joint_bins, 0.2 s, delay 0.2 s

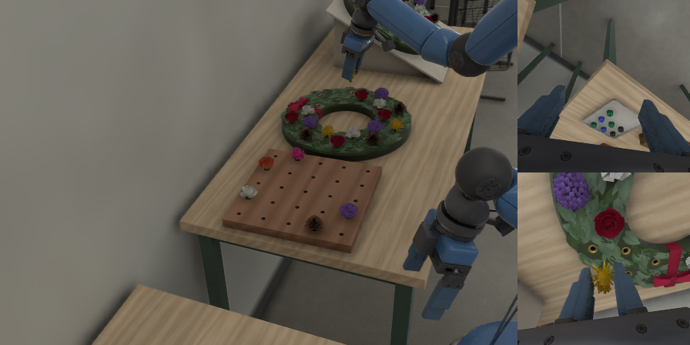R joints 60 32 73 5 -92 -20, 396 -714 840, 19 -15 -97, 62 78 0, 28. L joints -14 1 127 -4 -110 12, 453 136 887, 30 0 -95, 0 100 0, 94. Torso joints 636. Base. Camera 716 800 1618, -2 -81 -58, -99 8 -7

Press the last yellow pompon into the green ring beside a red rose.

128 128 127 128 128 128 71 128 128 128 128 128 128 255 128 128 128 128
